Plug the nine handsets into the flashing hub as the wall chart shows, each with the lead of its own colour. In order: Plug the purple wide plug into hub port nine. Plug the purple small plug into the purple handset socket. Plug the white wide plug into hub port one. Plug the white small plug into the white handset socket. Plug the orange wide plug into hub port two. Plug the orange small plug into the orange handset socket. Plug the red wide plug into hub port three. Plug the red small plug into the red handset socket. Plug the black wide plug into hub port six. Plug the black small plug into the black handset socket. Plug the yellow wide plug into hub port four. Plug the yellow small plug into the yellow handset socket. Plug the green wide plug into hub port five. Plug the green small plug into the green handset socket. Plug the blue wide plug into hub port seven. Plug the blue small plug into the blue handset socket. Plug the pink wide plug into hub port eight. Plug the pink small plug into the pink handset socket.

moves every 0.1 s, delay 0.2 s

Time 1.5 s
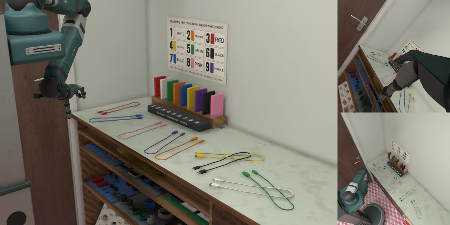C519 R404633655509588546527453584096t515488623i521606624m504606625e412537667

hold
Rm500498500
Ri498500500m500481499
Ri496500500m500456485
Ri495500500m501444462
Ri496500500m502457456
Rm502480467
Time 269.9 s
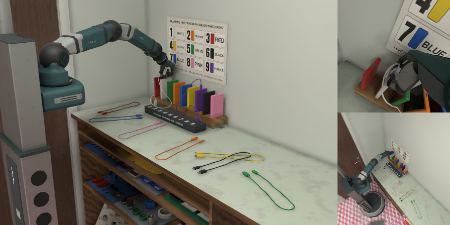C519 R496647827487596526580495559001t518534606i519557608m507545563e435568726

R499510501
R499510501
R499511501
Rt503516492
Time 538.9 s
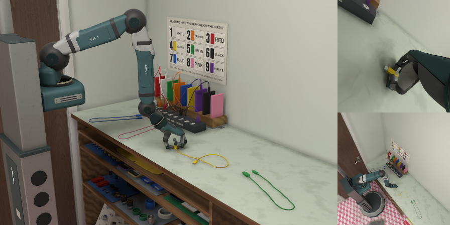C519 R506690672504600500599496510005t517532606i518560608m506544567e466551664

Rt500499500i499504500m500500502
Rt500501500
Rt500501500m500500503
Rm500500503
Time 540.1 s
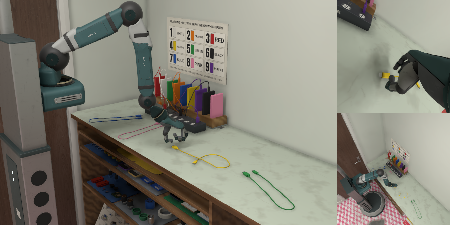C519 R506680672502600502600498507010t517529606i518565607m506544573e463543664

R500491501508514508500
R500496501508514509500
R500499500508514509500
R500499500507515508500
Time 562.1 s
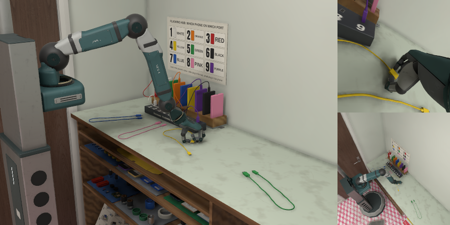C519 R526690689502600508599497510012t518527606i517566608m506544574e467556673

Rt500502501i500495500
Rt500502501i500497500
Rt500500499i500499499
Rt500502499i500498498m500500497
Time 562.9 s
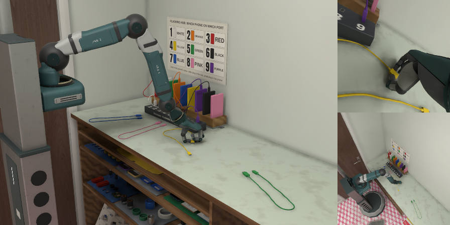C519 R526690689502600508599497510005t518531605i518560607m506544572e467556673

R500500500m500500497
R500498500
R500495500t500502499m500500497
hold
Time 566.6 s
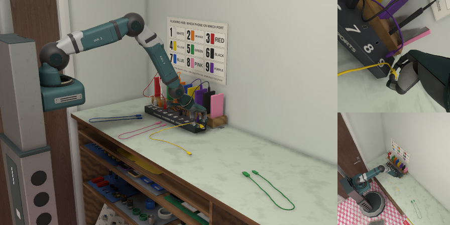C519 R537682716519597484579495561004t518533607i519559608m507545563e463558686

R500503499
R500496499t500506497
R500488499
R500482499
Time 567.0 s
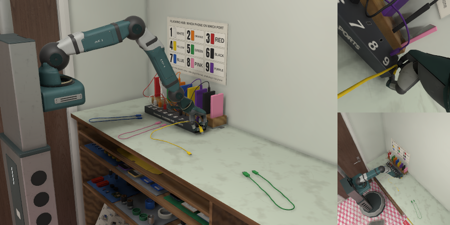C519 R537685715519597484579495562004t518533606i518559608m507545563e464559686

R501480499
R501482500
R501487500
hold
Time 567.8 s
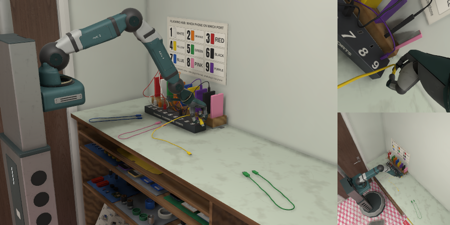C519 R537675715519597484579495562004t518533607i518559608m507545563e461551685

R471471505503501502500
R467473512504501502500i501489494
R465481523505500503500
R465489531506500504500
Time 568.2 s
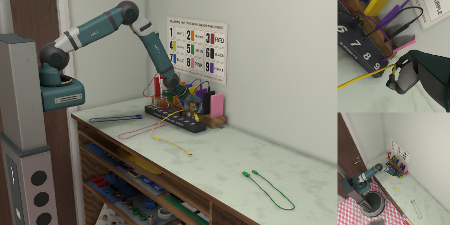C519 R528666717517598487579494561004t518533607i519559608m507545563e454539686

R466494537506499505500
R467496539506499505500
R468497539506499504500
R467497539506499504500
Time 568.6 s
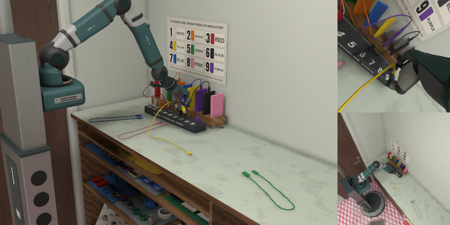C519 R513662730512599495579493560004t518533607i518559608m507545563e448534692

R467497540505498505500
R469497542505498505500
R477499545505499505500
R486501548505499505500
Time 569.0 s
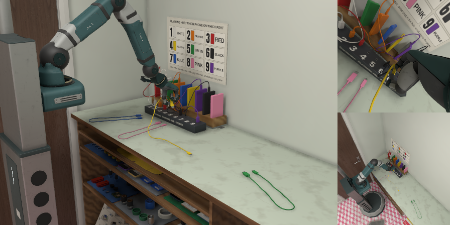C519 R501660744507600502579493561004t518533607i518559608m507545563e443532697

R497505548504500504500
R506508545503500503500
R509516534502500502500t500510495i502488494
R508523523
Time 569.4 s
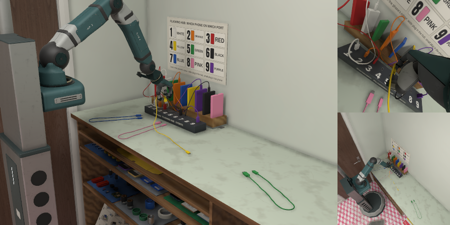C519 R494661764500600509578495562004t518533607i518559609m507545563e439536706

R506525512
R504522505
R502513501
hold
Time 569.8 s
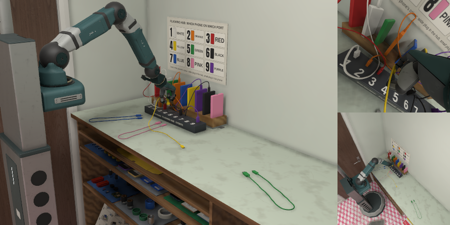C519 R498670775497599510578496562004t518532607i518559609m507545563e442548712

R500500500
hold
hold
hold
R501503499t501512493i503487492
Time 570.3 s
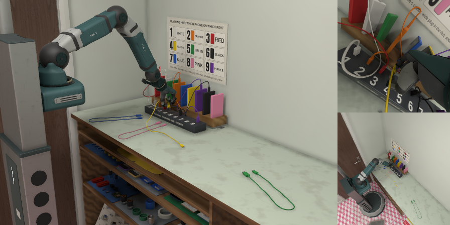C519 R498673775498599511578495562004t518532607i518559609m507545563e443551713

R501505499t501513493i503486492
R501506499t501514493
R501505498i501485491
R502503497
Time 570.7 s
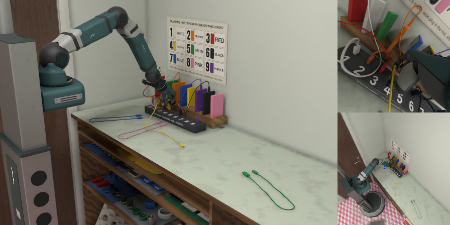C519 R499675775498599511578495562004t518533607i520559609m507545563e444552713

R503502496
R504502495
R503501495499500500500
R502501496
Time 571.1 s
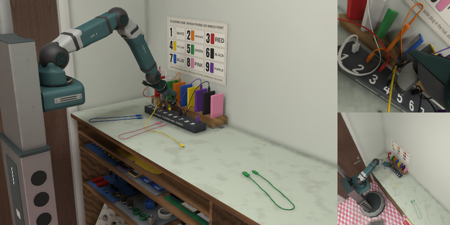C519 R499675774498599510579495562004t518532607i519559609m507545563e444553713

hold
hold
R502504498t501516491i503484490
R503507497t501517490i503483489
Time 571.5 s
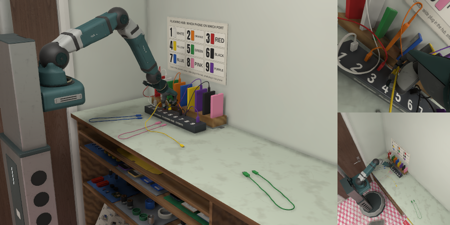C519 R500675774498600510578495562004t518532607i519559609m507545563e444552712

R502508497i503482489
R502509498
R501509499i503482489
R501509499
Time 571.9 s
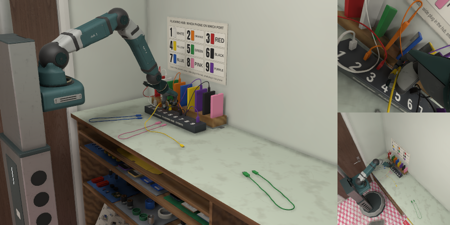C519 R500676773499600510579495562004t519533607i519559609m507545563e445553712

hold
R502509498
hold
R502506498500500500500
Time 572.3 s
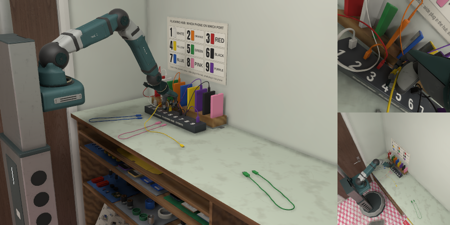C519 R501677773499600510579495562004t519532607i519559609m507545563e445554712

R502506498
hold
R501507499
R500508500
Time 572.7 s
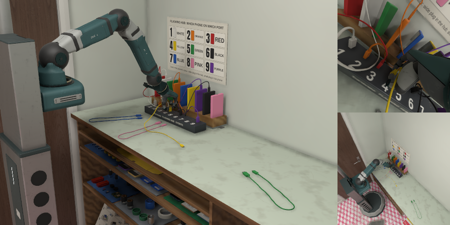C519 R501677773499600510579495562004t519532607i519559609m507545563e445554712

hold
hold
R500504500
R500500500
Rt500513493i502487492m500500502
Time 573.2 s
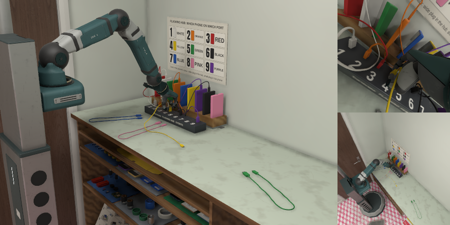C519 R501677773499599510579495561004t519532606i519559609m507545563e445554712

Rt499504497i500497496m500499507
Rt499498500i499504499m500499509
R501500499i499505499m500500506
Rt498497500i499505500m500500502
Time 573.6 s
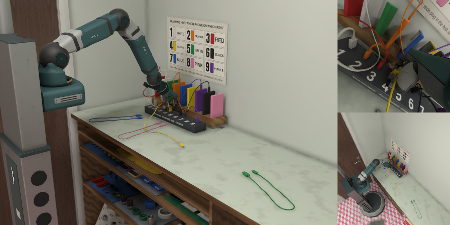C519 R500677773499600510579495562004t519533607i518559609m507544565e445554712

Rt499498500m500500502
Ri500501500
R501499499m500500503
R504495495499500499500i500499500
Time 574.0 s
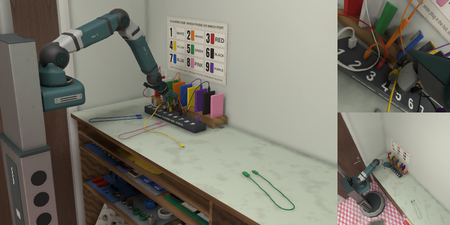C519 R501677773499600510579495562009t517530606i518565608m507544572e445554712

R506488490t500501500
R505476490499500499500
R503466490
R501461487499501500500
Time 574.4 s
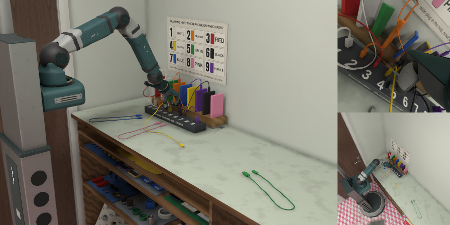C519 R503672770500600509579495562009t517530606i518564608m507544574e445549710

R501462481499502500500
R503474467499504500500
R506489453499506500500
R507496446499507500500
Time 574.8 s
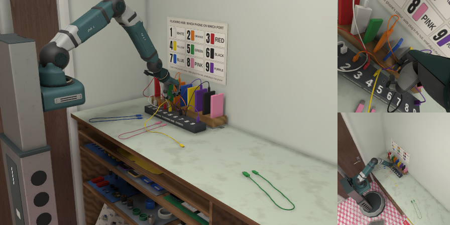C519 R503658763501600508580494560008t517530606i518564608m507544574e442538705

R507498445498508500500
R507498444498508500500
R507499444499509500500
R507500444499509500500
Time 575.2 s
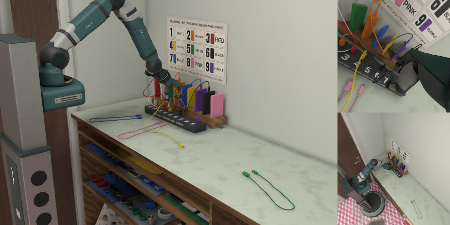C519 R506656741502600506586495551008t517530606i518564608m507544574e443531695

R507504444498509500500
R507510445498509500500
R507517447499510500500
R507522448499510500500
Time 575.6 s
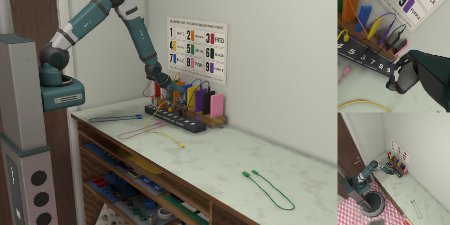C519 R508657717503600504592496539008t517530606i518564608m507544574e445527685

R507525450498509500500
R506528450498509500500
R506528451499509500500
R506525454499509500500
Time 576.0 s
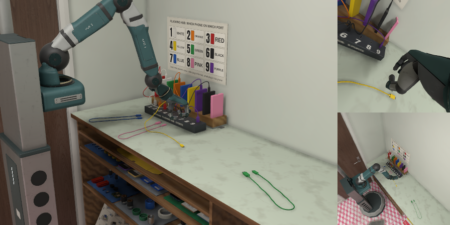C519 R511666696503600502597496526008t517530606i518564608m507544574e452531677

R505522459499508500500
R503518466499506500500
R502514473499505500500
R502508484
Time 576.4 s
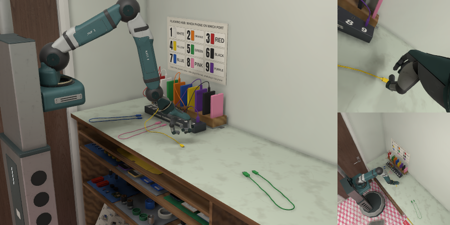C519 R514678677503600501599497512008t517530606i518564608m507544574e461541666

hold
hold
hold
hold
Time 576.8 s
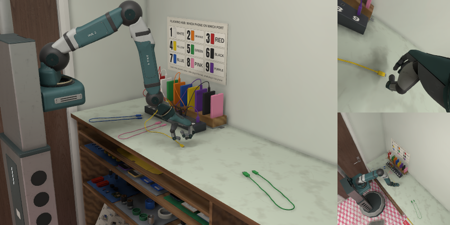C519 R514680673503600500599497510008t517530606i518564608m507544574e462543664

hold
R500499499
hold
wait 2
R499509507500499502500
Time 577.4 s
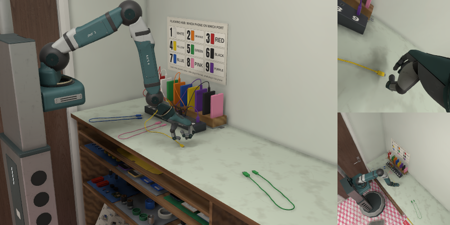C519 R514680672503600500599497510008t517530606i518564608m507544574e462542664

R498517513500497503500
R498519514500497503500
R499516510500498503500
R499513506
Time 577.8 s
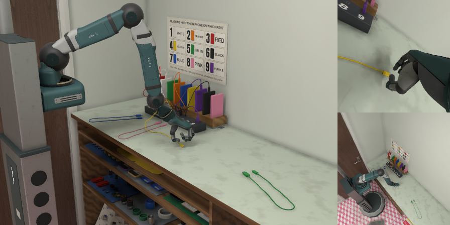C519 R513684676500600500599500513008t517530606i518564608m507544574e464545666

R500509503
R499508501
R500507501
hold
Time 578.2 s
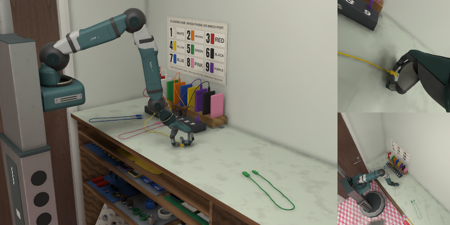C519 R513690678498600500599502514008t517530606i518564608m507544574e466551668

R499503500
Rt500504500i500496501
hold
hold
Rt500503500i500496501
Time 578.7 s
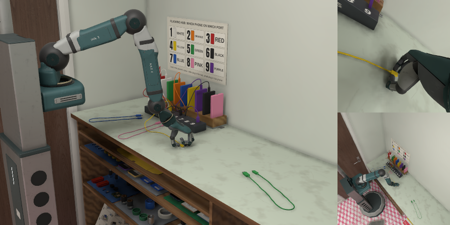C519 R513690678499600500599501514007t517531606i518563607m507544574e466551668

Rt501500500i500501501
Rt500499499i500499500m500500499
Rt501501498i501497498m500500497
hold
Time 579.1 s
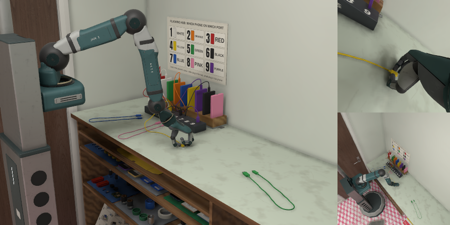C519 R514690678499600500599501514003t518534607i518560607m507544574e466551668

Rm500500497
R499501500i500498500m500500497
R499500500t500502500m500500497
Rm500500497
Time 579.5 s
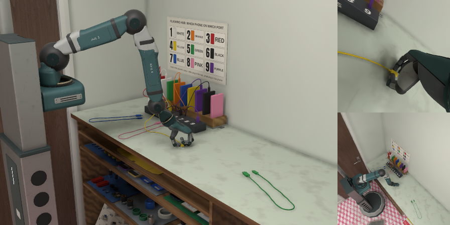C519 R513690678499600500599501514002t518534605i519559606m507544571e466552668

R499500499i500497500m500500497
R499499499m500500497
R500498500t499502499m500500497
R500497500t500503499i501497499m500501498
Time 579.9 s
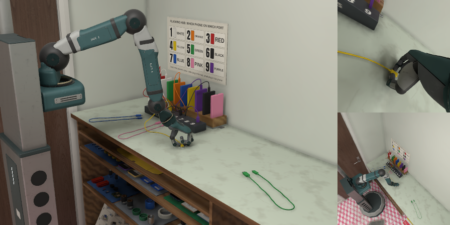C519 R513690678498600500599502514002t518534606i518559607m507544568e466551668

R500496500
Rt500503499
Ri500497499
hold
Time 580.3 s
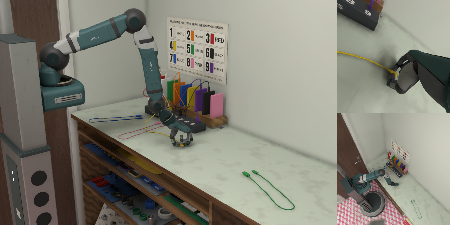C519 R513689678498600500599502514002t518534606i519558608m507544565e465550668

hold
R504490505500499500500t500505498i501494497
R508481510500498500500t501507497i502492496m500500499
R510477513499497500500t501508497
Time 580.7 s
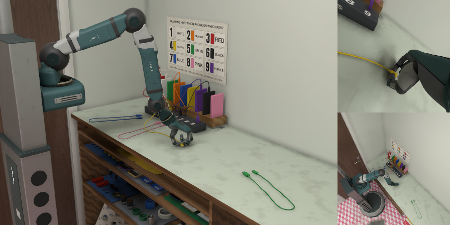C519 R513689678498600500599502514002t518534606i518558608m507545565e465550668

R512479515499495500500
R515483520498493499500m500500499
R518487524497491498500t500508496
R520490527496490497500
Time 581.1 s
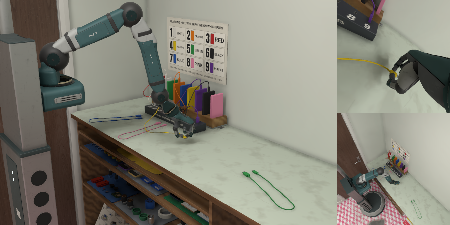C519 R518679684499600498598502520001t518535606i519558608m507545564e462543671

R520492529496489497500
R519494529496489496500
R518496528496489496500
R515498527496489496500
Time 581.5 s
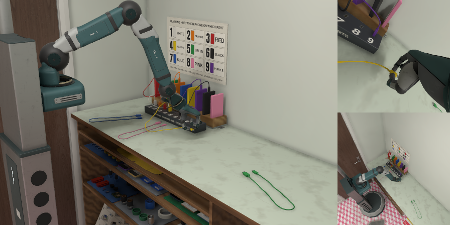C519 R526676694503600494594500533001t518535606i519558608m507545563e461544675

R512500526496489496500
R510501525496490496500
R509503524496490496500
R508503523496490496500
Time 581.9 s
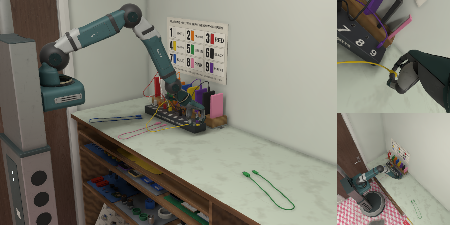C519 R533674705510599488588497548001t518535606i519558608m507545563e461547680

R507503520497491496500
R504501513498495497500
hold
R500500501
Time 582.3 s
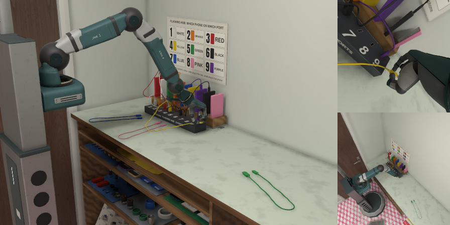C519 R537676714517597484580496560001t518535606i519558608m507545563e461551685

hold
hold
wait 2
R500506499
R499511499
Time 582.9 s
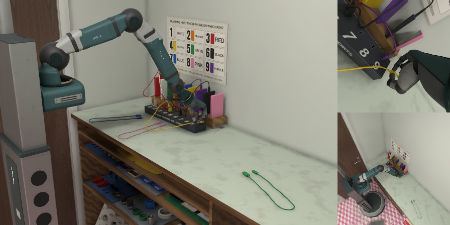C519 R537676716519597484579495562001t518535606i519558608m507545563e461552686

R499513499t501507497
R500511500
R500511500
R500511500
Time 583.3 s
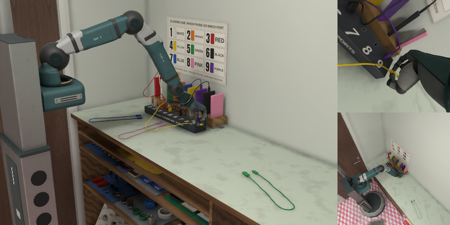C519 R537679716518597484579495562001t518535606i519558608m507545563e462555686

R500510500
R500509500
hold
hold
